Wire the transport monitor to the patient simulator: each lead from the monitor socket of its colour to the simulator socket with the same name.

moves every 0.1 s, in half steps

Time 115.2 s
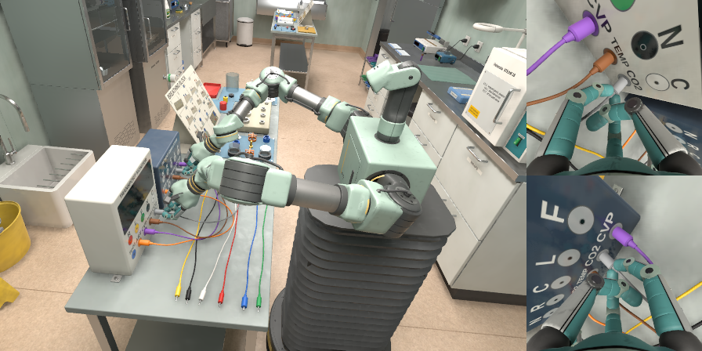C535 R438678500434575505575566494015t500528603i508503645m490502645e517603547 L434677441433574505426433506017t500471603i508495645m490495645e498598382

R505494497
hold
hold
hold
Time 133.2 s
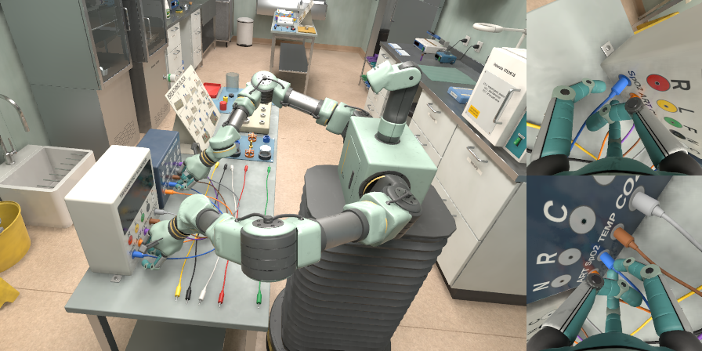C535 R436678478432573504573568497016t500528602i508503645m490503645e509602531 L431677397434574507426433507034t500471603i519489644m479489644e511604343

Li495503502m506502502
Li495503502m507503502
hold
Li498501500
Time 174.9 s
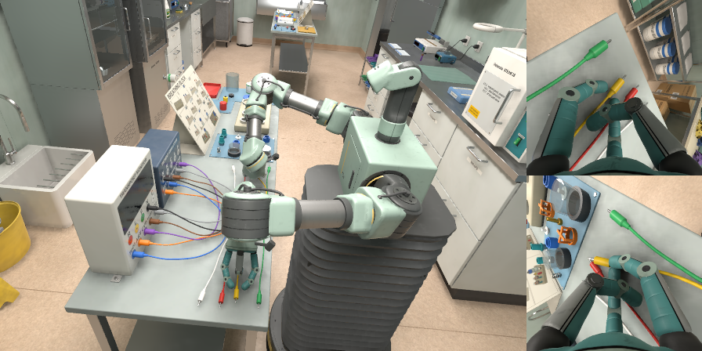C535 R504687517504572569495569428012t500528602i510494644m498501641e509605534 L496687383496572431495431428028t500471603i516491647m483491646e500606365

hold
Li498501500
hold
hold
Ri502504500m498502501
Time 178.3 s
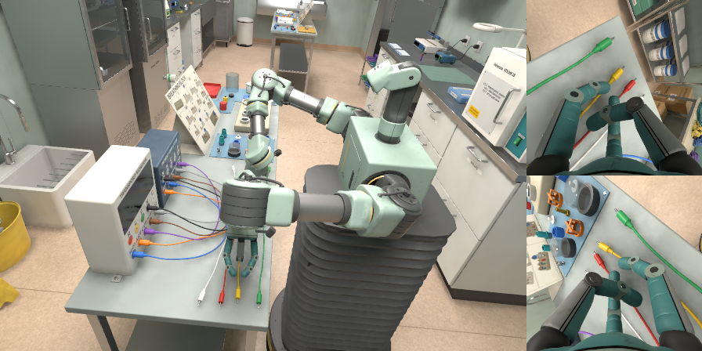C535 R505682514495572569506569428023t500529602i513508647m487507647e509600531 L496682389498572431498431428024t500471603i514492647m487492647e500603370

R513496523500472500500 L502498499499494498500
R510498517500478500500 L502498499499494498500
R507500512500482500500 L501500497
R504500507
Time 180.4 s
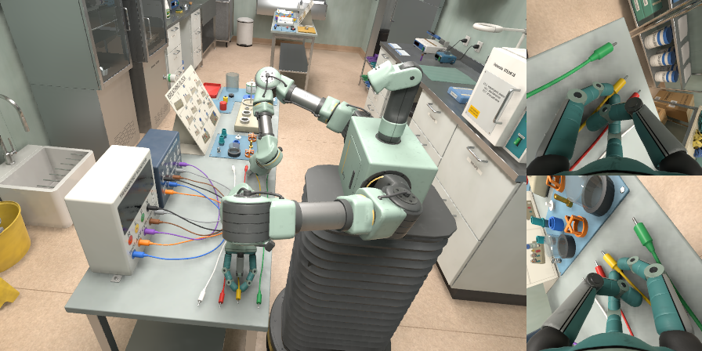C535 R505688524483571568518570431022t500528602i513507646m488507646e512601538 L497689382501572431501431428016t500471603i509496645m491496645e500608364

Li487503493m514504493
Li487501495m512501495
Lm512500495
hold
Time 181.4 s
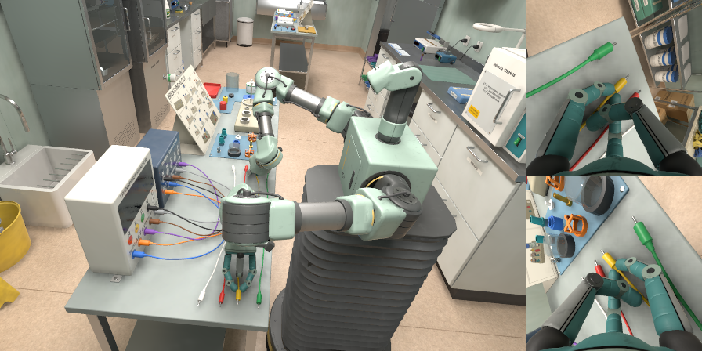C535 R505688524483572568518570431016t500528602i509503646m491503645e512601538 L496689382501572431501431428016t500471603i509497645m491497645e500608364

Ri485495491m515495491
Ri487500494m513499494
hold
hold
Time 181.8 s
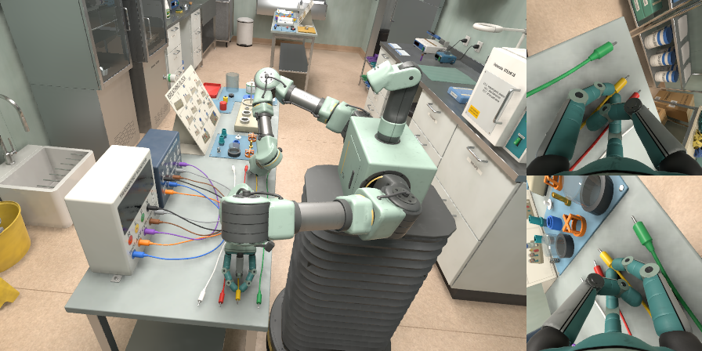C535 R505689524483572568518570431014t500528603i509500644m492500644e512601538 L496689382501572431501430428016t500472603i509497645m491497645e500608364

hold
hold
R498474497 L497476504
R492448493 L493448508
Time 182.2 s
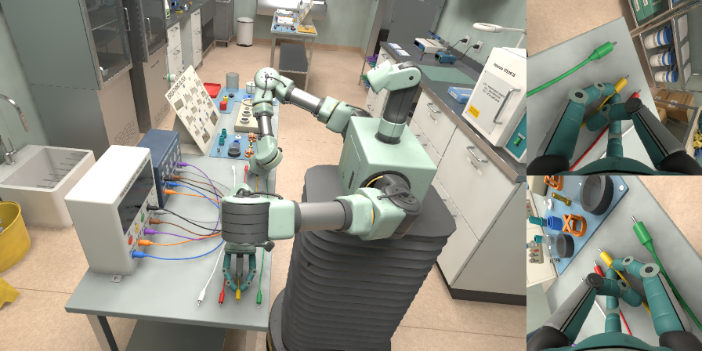C535 R504688524483572568518570431014t500528602i509500644m492501644e512601538 L496688382501572430501430428016t500471603i509497646m491497645e500608364

R483414489500498500500 L483414511501504502500
R473396488500494500500 L476396514500508500500
R457382487500488500500 L459384516502516499500
R439380486500482500500 L442380519502522499500
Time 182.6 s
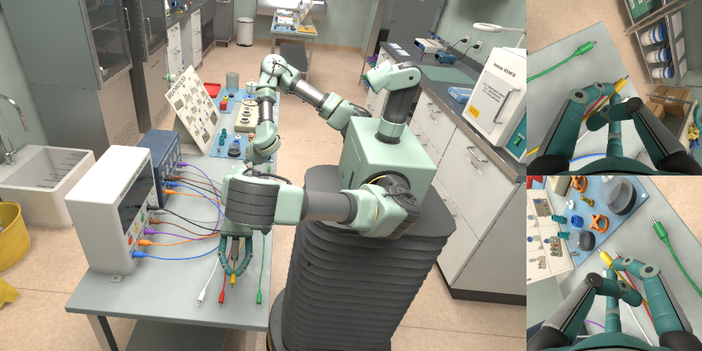C535 R500672522481572567520570431014t500528603i509500644m492501644e517587539 L492672384498572431498431428016t500471603i509497646m491496645e503594365

R425390484500472500500 L428388522502536499500
R417406482500464500500 L420406524500546500500
R419434481500456500500 L423434522500556500500
R426456482500452500500 L431458520500560500500
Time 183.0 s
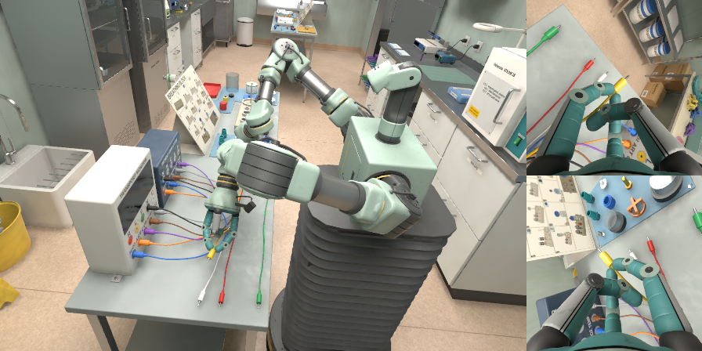C535 R485655519468572562534569436014t500528602i509500644m492501644e524575539 L478655389482573434480432430016t500471603i509497646m491496645e508580368

R437478480500450500500 L441476517502562499500
R441486480500450500500 L445486517502562499500
R445494480500452500500e507508521 L450492516502562499500
R447494479500452500500e506510524 L450496516502562499500
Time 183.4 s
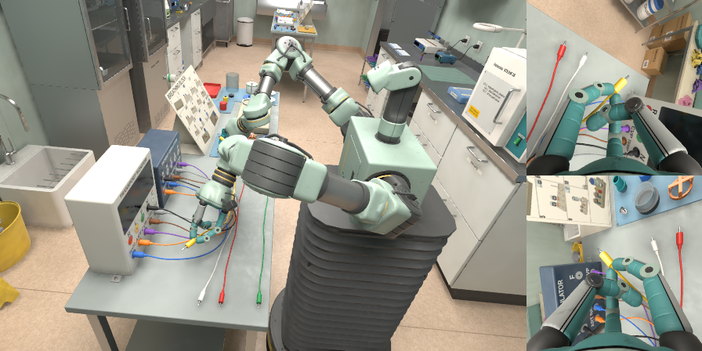C535 R473652516452573550552569449014t500528602i509500644m492501644e527575543 L467652392460574446455432442016t500471603i509497646m491496645e511578364

R451498477500452500500e506516527 L452498517502562499500
R451500474498450501500e505522529 L453500519503562501500
R456508470498450501500 L459504525503562501500
R458510466498452501500 L464508529503560501500
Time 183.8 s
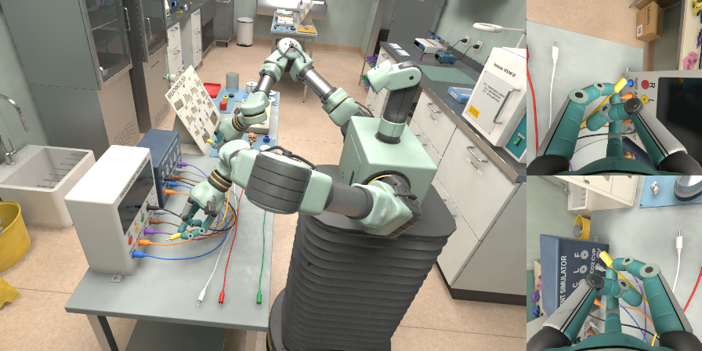C535 R464653511440573533564569466014t500528603i509500644m492501644e528577547 L457652397443575465436433462016t500472603i509497646m491496645e513580356

R463514461500454500500 L465514531502560499500
R464516460500456500500 L466518530502556499500
R462520464500458500500 L463520528502552499500
R460524469498462501500 L462522526502546499500e496538477
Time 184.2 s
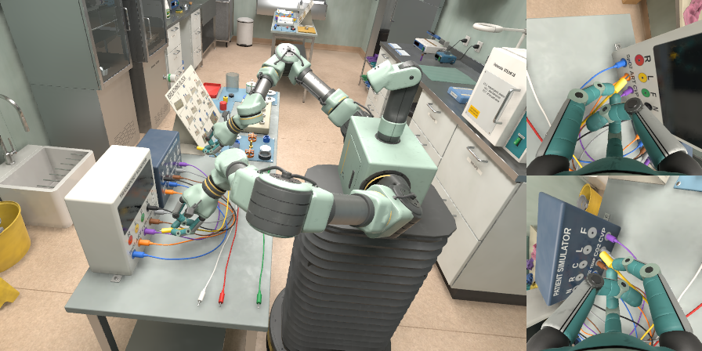C535 R457656504434573516571568485014t500528602i509500644m492501644e527583550 L451656403436575487426434486016t500471603i509497646m491496645e513586349

R455528477498468501500 L455526522501538502500e492538486
R452528483498476501500 L453528519501532502500e488536495
R457526489500482500500 L457526513501524502500e486536499
R466520492500488500500 L465520508502516499500
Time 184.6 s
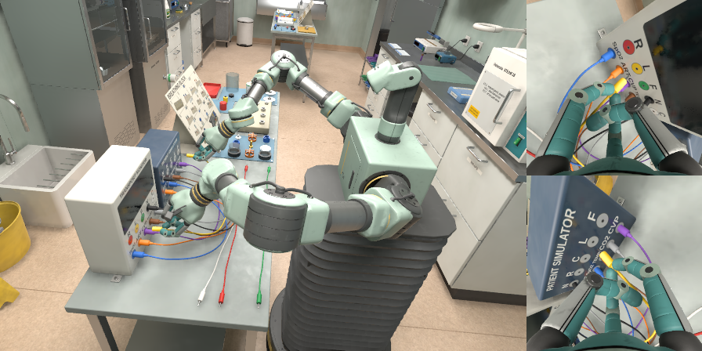C535 R448661500432573504573568496014t500528603i509500644m492501644e524589551 L442661407434575501425434501016t500471603i509497646m491496645e512592347

R481512495500492500500 L481512503
hold
hold
hold
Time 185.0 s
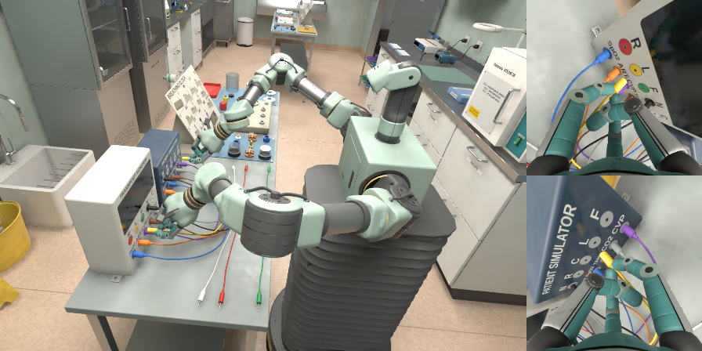C535 R445663499432573502573568499014t500528602i509500644m492501644e523591551 L440663407435576504424435503016t500471603i509497646m491496645e511594347

R503496501
L500498500
R494500501 L492498502499502503500
R488502502498502501500 L482498505
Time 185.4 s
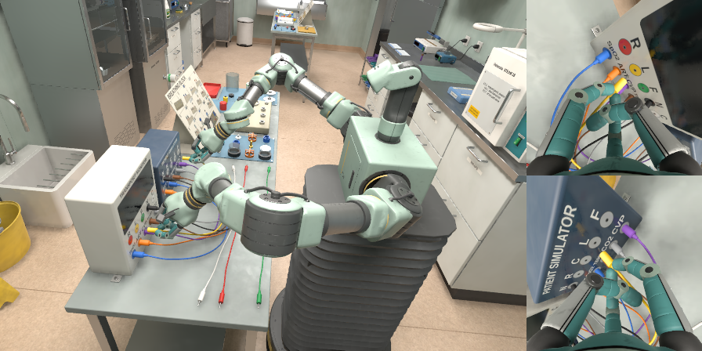C535 R445663500432573502573568499014t500528602i509500644m492501644e523591551 L439663408435576504425434504016t500471603i509497646m491496645e511594347

R483502502 L480498504
R485500502 L481498503
R485498502 L485498502
R484496500 L485496502
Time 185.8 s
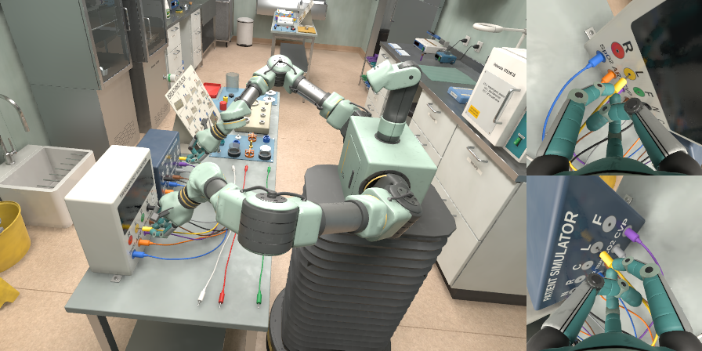C535 R442664500432573502573568498014t500528603i509500644m492501644e522593550 L435663408434575504425434504016t500472603i509497646m491496645e510595349

L490496499
L496496500
hold
hold
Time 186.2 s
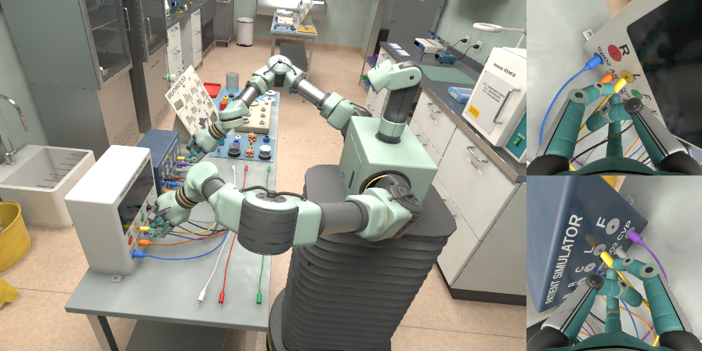C535 R440663500432573502573568498014t500528602i509501644m492501645e521593550 L434663408434575504425434504016t500471603i509496646m491496645e509596349

hold
R492498502 L491498500
R483498502 L484498500
R476496502 L476496502
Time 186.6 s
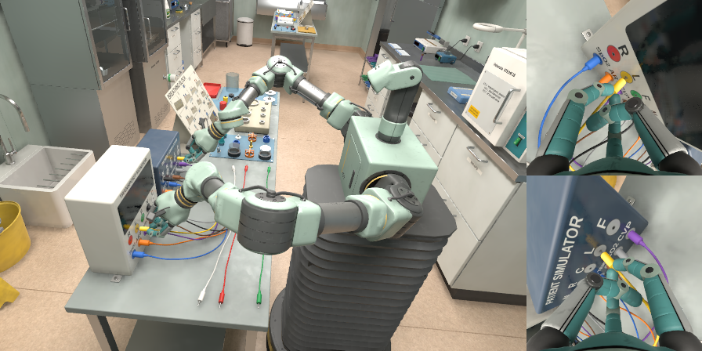C535 R440663500432573502573568498015t500528603i509502644m492502645e521593550 L433663408434575504425434504016t500471603i509496646m491496645e509596350

R471494502e488502482 L473494501
R471490502 L470490500
R468488504i487495493 L470490500
R470490503i487492492m513492492 L475490500
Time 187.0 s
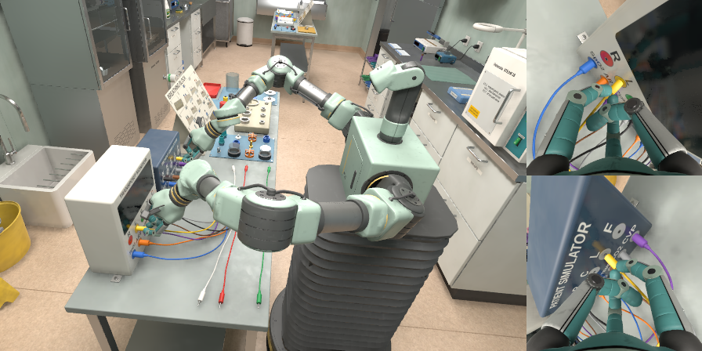C535 R437662500432574502574568498018t500528602i508508645m491507646e520593548 L430662409434575504425434504020t500471603i508491646m491491646e508597352

R476492502i487492492m513492492 L482492501i488508493m512508493
R494500501m514492492 L493498499499502503500
R503504501 L502504499i488509493m512509493
R510506501 L509506500
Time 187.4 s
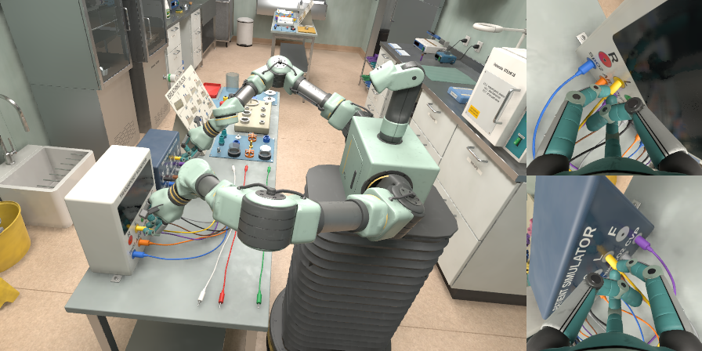C535 R436662500432574502574568498018t500528602i509507645m491506646e520593547 L430661409435576504425434505021t500471603i508490646m491490646e508597352

R513506499 L512506498
R512502500 L511502499
hold
R505498502
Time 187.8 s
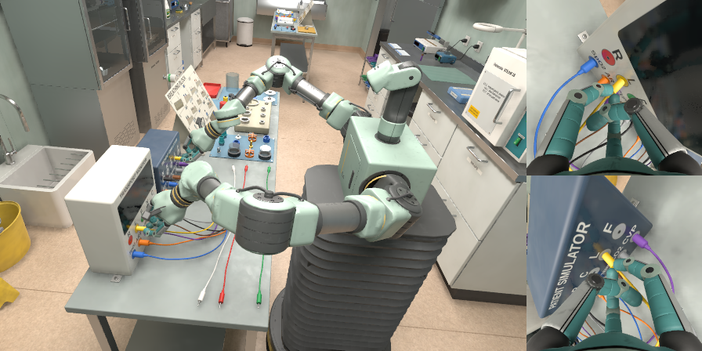C535 R437663500432573502573568498014t500528603i508502644m492501645e521593549 L431662409434575504425434505016t500472603i508495646m491495645e508597350

hold
hold
hold
hold
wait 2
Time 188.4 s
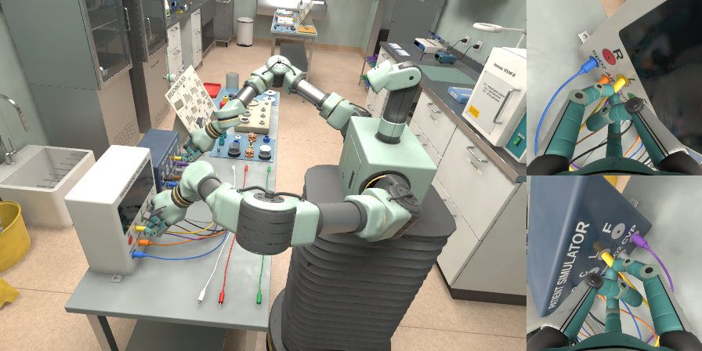C535 R438663500432573502573568498013t500528602i507501644m492501645e521593549 L432662408434575504425434505015t500471603i507496645m492495645e509596350

hold
Li510494500m492496500
Li513493498m488493499
Li513493498m487492498
L504498500i506497501m493496501
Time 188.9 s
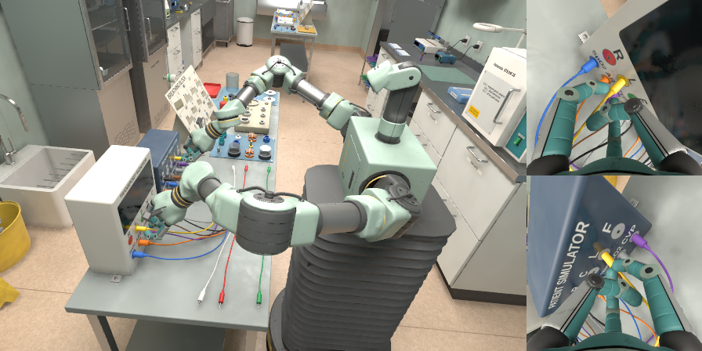C535 R438663500432573502573568498013t500528603i507501644m492501645e521593549 L431662408434575504425434505029t500471603i517490643m483490644e509597350

Li498501502m502501502
Li495503503m505503503
Lm506503502
Li497502501
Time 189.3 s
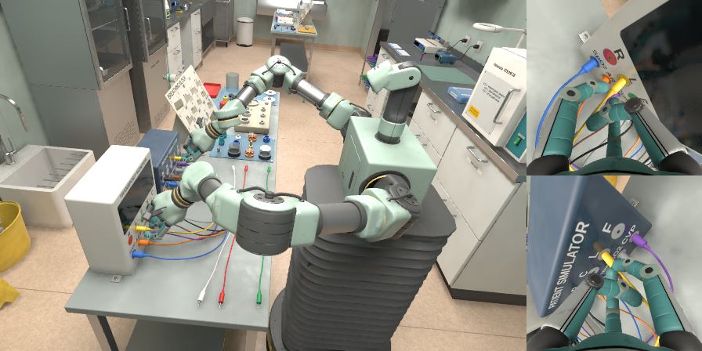C535 R438663500432573502573568498013t500528602i507501644m492501645e521593549 L432662408434575504425434505027t500471603i515491646m484491647e509597350

Li498501500
hold
hold
Ri507504501m495503500
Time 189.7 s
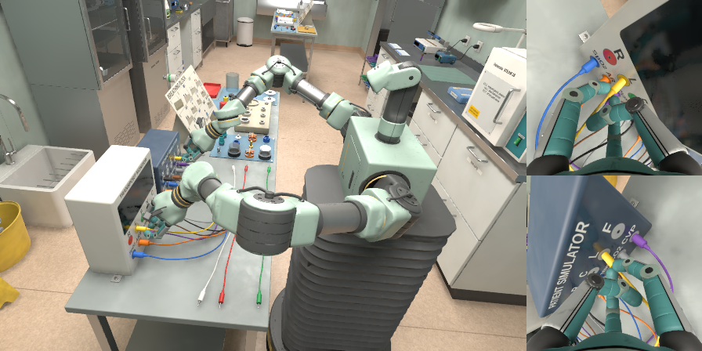C535 R438663500432573502573568498013t500528603i507501644m492501645e521593549 L432662408434575504425434505024t500471603i514492647m486492647e509596350

Ri516509501m487507499
Ri515508500m487508499
Ri511507501m489507500
Ri499501502m500502502
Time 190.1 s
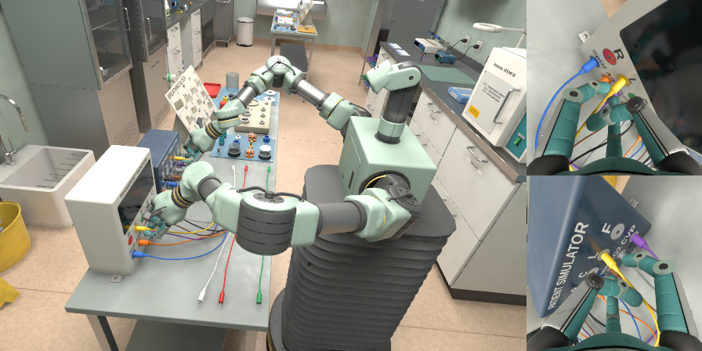C535 R438663500432573502573568498034t500528602i522510645m479508644e521593549 L432662408434575504425434505024t500471603i514492646m486492647e509596350

Ri494499502m505500503
Ri492498501m507499502
Rm505499501
Ri497499500
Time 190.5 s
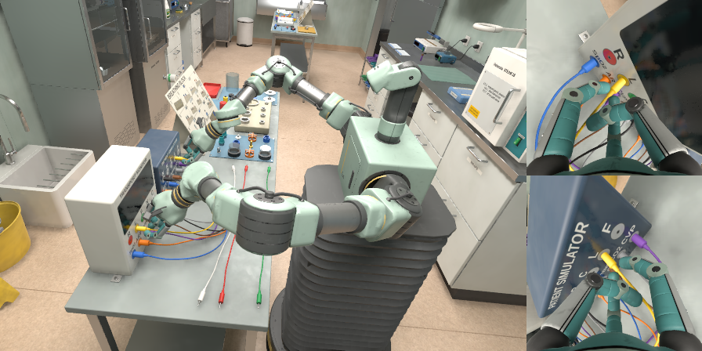C535 R438663500432573502573568498025t500528602i514508646m486508646e521593549 L432662408434575504425434505024t500471603i514492646m486492647e509596350

hold
Rm501500500
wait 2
R522482502500506500500 L520482496500494500500
R543466504500512500500 L542464493500486500500e512466500
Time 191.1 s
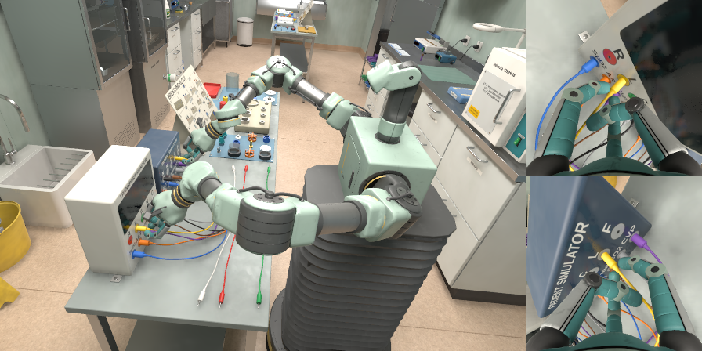C535 R438663500432573502573568497024t500528603i514508646m487507646e521593549 L432662408434575504425434505024t500471603i514492646m486492647e509596350

R568450508500526500500 L565450485498470501500
R584450511500538500500e516444484 L578448480498458501500
R584460515500550500500e508444468 L579460474498444501500
R577474519502558499500 L571474472498438501500
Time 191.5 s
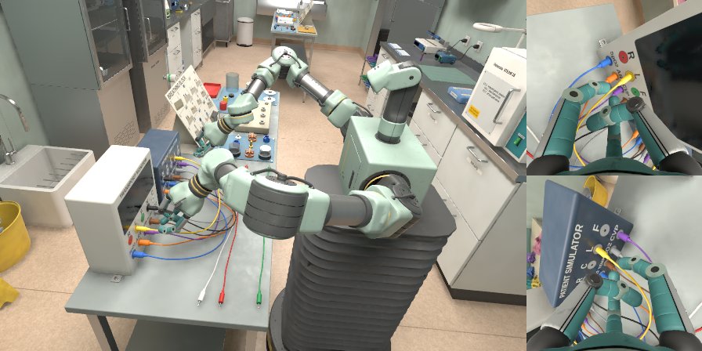C535 R451655502433573515571569483024t500528602i514508646m487507646e525583548 L444654404434574489427433488024t500471603i514492646m487492647e512586351

R569488521502562499500 L563488470498432501500
R563496520502562499500 L559496470498432501500
R564504521503562501500 L560504469498432501500
R567512522502562499500 L562514468498432501500
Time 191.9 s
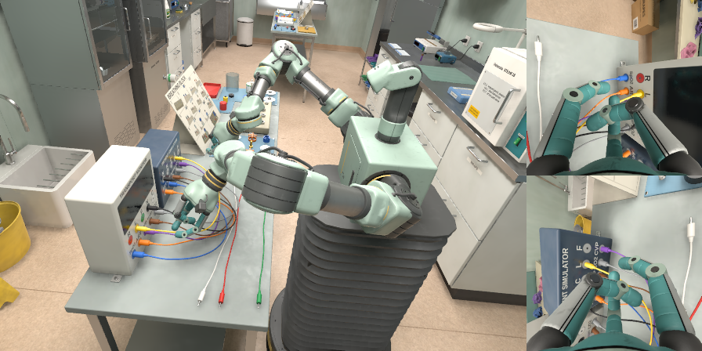C535 R463654507443573539560569459024t500528603i514508646m487507646e523577540 L455653398443574463438432461024t500471603i514492646m487492647e511581359

R570522523502562499500 L564524467498432501500
R568534524500562500500 L563536465498432501500
R565546523501560502500 L561548466498436501500
R560558522501558502500 L557560466498438501500
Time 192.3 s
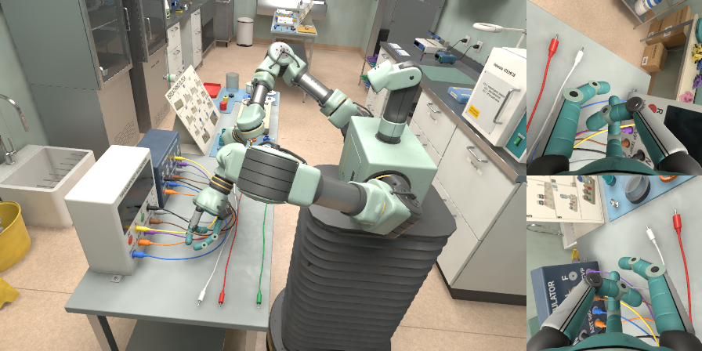C535 R475659511461572557540569440024t500528602i514508646m487507646e519579533 L466659391462573443459432440024t500471603i514492646m487492647e508582366

R553570517502550499500 L546572472498446501500
R542578513502544499500 L538580477498452501500
R528578510500534500500 L526580485498464501500
R517572506500526500500 L516572491500472500500
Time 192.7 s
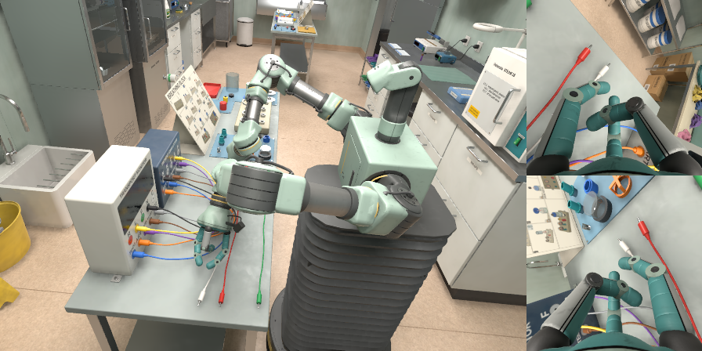C535 R483673514479572566522570432024t500528603i514508646m487507646e512589530 L473672387480572433479431431024t500471603i514492646m487492647e503593368

R511558503500516500500 L509558495500482500500
R508544502500510500500 L507544496500488500500
R505524502 L505524497
hold
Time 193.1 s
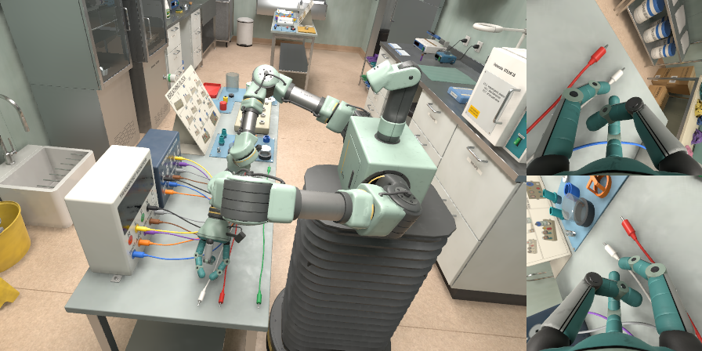C535 R484682515485572568516570430024t500529602i514508646m487507646e509597529 L475682386487572432486430430024t500472603i514492646m487492647e500601370

hold
L501498502
hold
R501500502500502500500 L502500499
R496512514500504500500 L498512485501498502500
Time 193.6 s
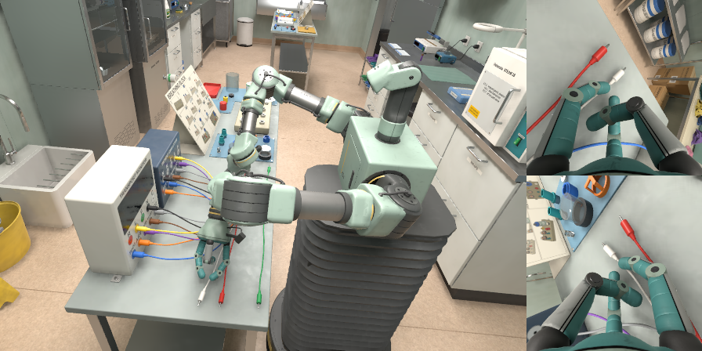C535 R484682515485572568516570430024t500528602i514508646m487507646e509597529 L475682386487572432486430430024t500471603i514492646m487492647e500601370

R494526526500506500500 L498526471
R492530532e500522516 L494532464
R495526528e501518513 L497526470
R498518522 L497518479
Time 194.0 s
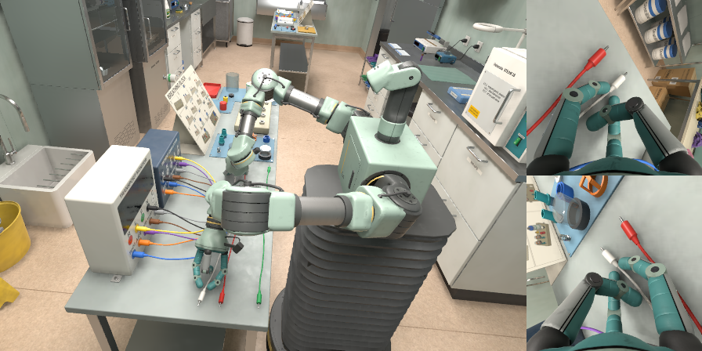C535 R483687520487572568514569430024t500528603i514508646m487507646e509600531 L473687381487572432487431429024t500471603i514492646m487492647e500604366

R501512513 L501512486
hold
R500504504i500502502m499502501 Li501498502m499497501
Ri501504503m498504502 Li502496503m498495501
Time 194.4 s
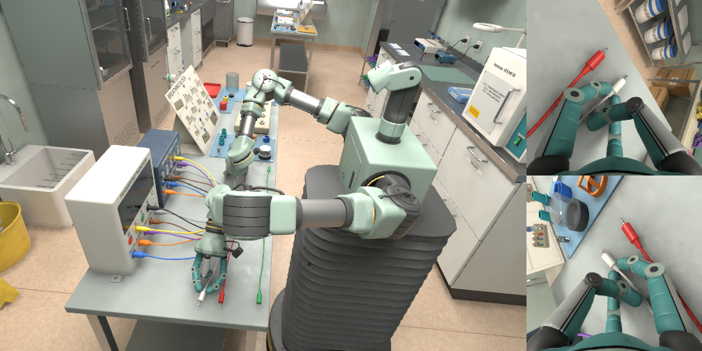C535 R483688521486572568514569429021t500528603i513506646m487506646e509601532 L473688380486572432487431429021t500471603i512494646m487494646e500605365

Ri502506504m498506503 Li503494504m497493502
R501502502i503508504m497508504 Li505492503m497491502
Ri505510503m496510504 Li506490504m496490503
Ri506512502m494511503 Li493499499m507499500
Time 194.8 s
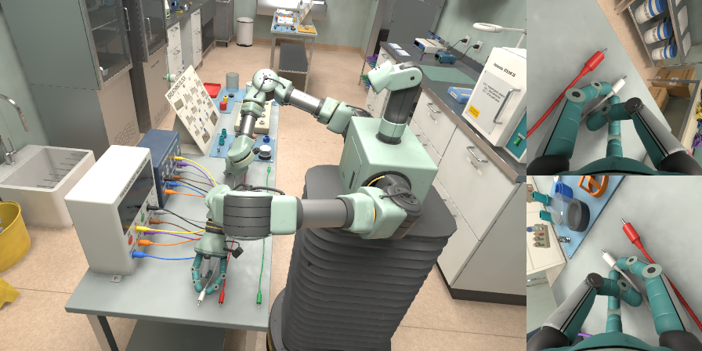C535 R483688521486572568514570430021t500528602i512506647m488507647e510601532 L473688379487572432487431429022t500472603i512494646m487493646e500605365

Li483506491m518507491
Li484506491
Li488503493m514504493
Li488500495m512501495
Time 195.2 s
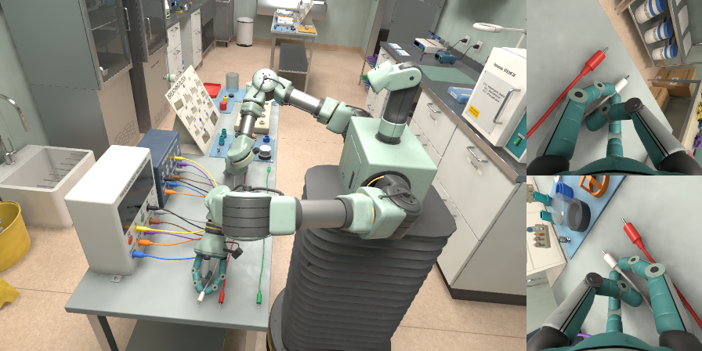C535 R483688522486572568514570430022t500528602i513507646m488508646e510601532 L473689379487572432487431429016t500471603i509498645m491497645e500606365

Lm512500495
hold
hold
hold
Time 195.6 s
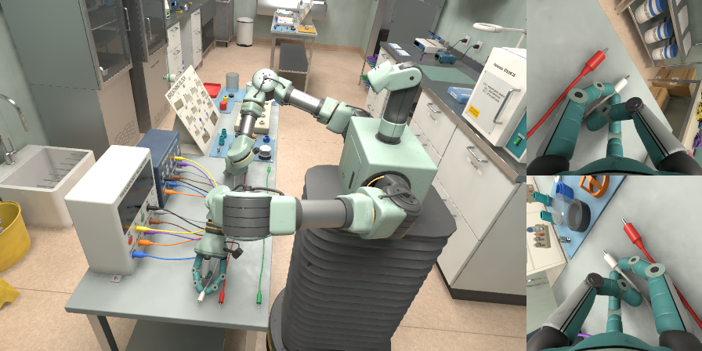C535 R483688522486572568514570430023t500528603i513508646m488508646e510601532 L473689379487572432487431429016t500471603i509497645m491496645e500606365

hold
hold
Ri491494498m508494498
Ri481489490m518488489
